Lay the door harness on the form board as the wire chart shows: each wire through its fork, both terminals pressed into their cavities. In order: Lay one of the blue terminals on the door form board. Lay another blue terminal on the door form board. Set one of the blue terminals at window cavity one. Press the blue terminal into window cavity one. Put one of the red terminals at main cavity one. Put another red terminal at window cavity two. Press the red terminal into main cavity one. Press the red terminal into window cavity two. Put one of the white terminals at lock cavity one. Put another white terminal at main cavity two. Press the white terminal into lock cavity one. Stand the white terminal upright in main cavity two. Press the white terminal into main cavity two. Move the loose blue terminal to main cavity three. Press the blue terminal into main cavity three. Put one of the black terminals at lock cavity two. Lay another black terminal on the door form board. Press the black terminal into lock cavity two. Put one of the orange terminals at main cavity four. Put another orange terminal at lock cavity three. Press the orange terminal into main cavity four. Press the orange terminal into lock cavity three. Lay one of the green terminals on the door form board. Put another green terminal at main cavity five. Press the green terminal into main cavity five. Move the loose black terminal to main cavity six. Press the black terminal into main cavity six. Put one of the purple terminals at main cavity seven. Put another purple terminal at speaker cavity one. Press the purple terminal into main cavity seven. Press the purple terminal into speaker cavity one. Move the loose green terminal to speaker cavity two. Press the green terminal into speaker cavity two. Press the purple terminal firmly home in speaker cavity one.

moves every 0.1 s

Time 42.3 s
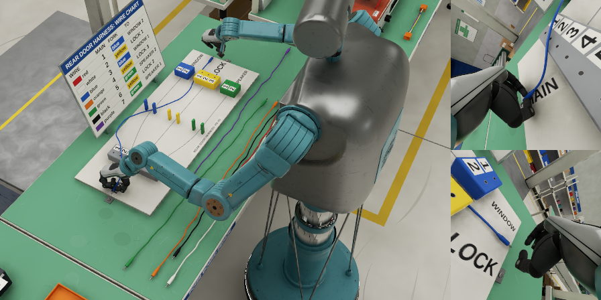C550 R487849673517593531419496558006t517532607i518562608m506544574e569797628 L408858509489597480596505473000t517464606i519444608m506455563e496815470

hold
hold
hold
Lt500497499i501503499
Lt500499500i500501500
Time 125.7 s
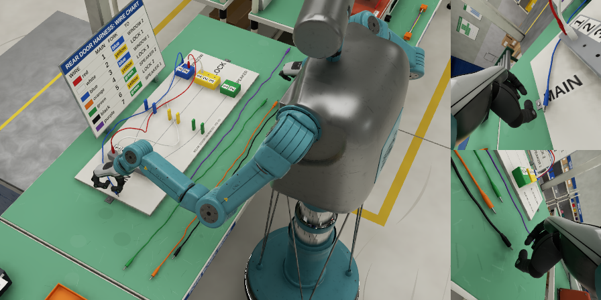C550 R560853630513593534410496544006t518532606i518562608m507543574e648800595 L406849502490598480597504475007t518468606i518437608m506456574e492811462

hold
hold
L502502502499493500500
L503504503498486500500
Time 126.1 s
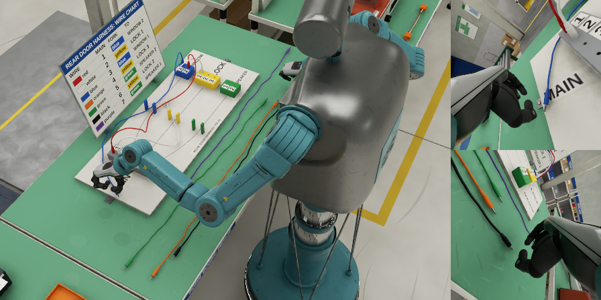C550 R560853630513593534410496544006t518532606i518562608m507543574e648800595 L406849502491597479597504478007t518468606i518437608m506456574e492811463

L504505504498483500500
L504505504498483500500
L503506503498483500500
L503506503497483500500
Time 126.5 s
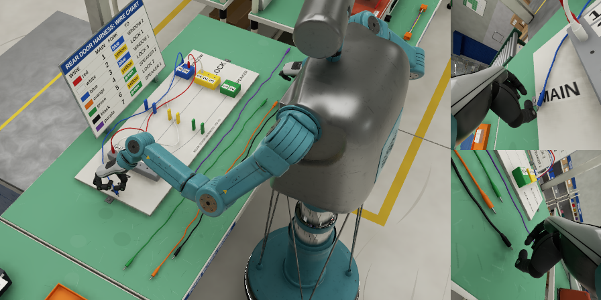C550 R560853630513593534410496544006t518532606i518562608m507543574e648800595 L408852504497597475600503502007t518468606i518437608m506456574e492811472

L503505504497483500500
L504505504497483500500e493492517
L504505503497484500500e490489514
L503506502497485500500e491489515
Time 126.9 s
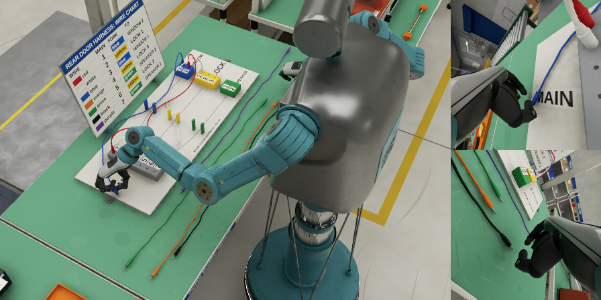C550 R560853630513593534410496544006t518532606i518562608m507543574e648800595 L410854505504596471596504527007t518468606i518437608m506456574e489808479

L502506502498486499500
L502506502499488499500
L502506502499492500500
L502507501499495500500t500498500i500503500
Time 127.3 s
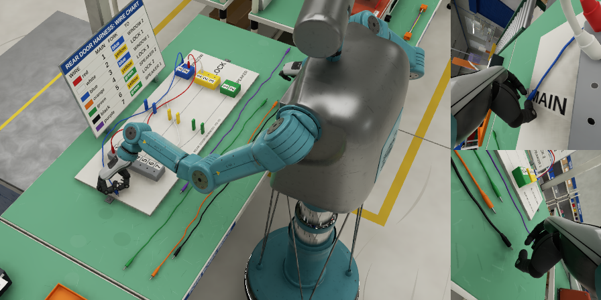C550 R560853630513593534410496544006t518532606i518562608m507543574e648800595 L411857506510595470590504543007t518468606i518437608m506456574e487805486

L501506501t500496500i501505500
L499504500i501505500
Lt500497500i501505500
Lt500498500i500505500
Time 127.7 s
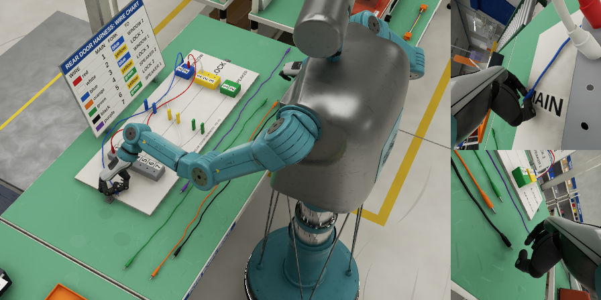C550 R560853630513593534410496544006t518532606i518562608m507543574e648800595 L411858506510595470589504544000t518465607i519442608m506456574e486804487

Lt500502500i500501500
L501502500500500500500t501498498i501503498m500500499
Lt501494496i501506496m500500497
Lt501491495i501509495
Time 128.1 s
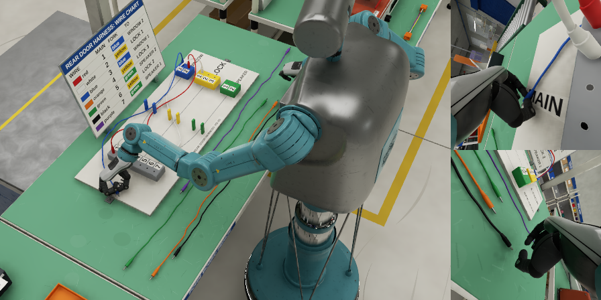C550 R560853630513593534410496544006t518532606i518562608m507543574e648800595 L411858506510595470589504545000t518465606i519444607m506456573e486804487

Li501508495m500500497
L500498501499501500500t501490495i502510495m500500497
L499492503499503499500m500500497
L497488505499506499500t501491496i502508496m500500497
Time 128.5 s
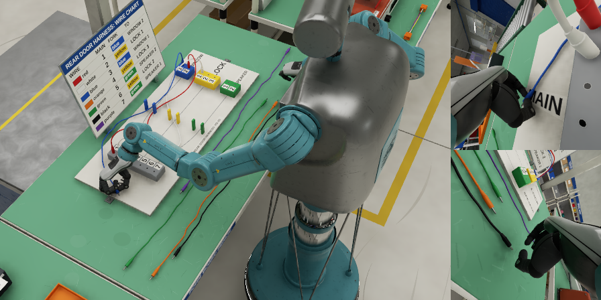C550 R560853630513593534410496544006t518532606i518562608m507543574e648800595 L411857506510595469590504543000t518464606i519445607m507456569e486804487

L496488505500510500500t501495498i501505498m500500497
L496491505501514501500t500496498i500504498m500500497
L496492504502516502500m500500497
L496493504503518502500m500500497
